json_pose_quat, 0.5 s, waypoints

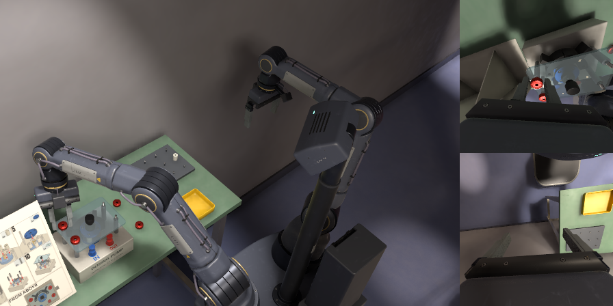R 396 -243 256, 0 0 -100, 0 100 0, 110. L 476 440 146, -29 11 -95, -36 -93 0, 32. Base. Camera -464 889 1479, 46 -54 -71, -67 -73 12
{"right": {"position": [0.396, -0.243, 0.256], "rotation": [0.001, -0.001, -1.000, 0.001], "gripper": 0.110}, "left": {"position": [0.476, 0.440, 0.146], "rotation": [0.027, -0.971, 0.180, 0.155], "gripper": 0.032}, "base": [0.000, 0.000, 0.000]}

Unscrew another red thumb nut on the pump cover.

{"left": {"position": [0.475, 0.439, 0.146], "rotation": [0.073, -0.865, 0.478, 0.133]}}
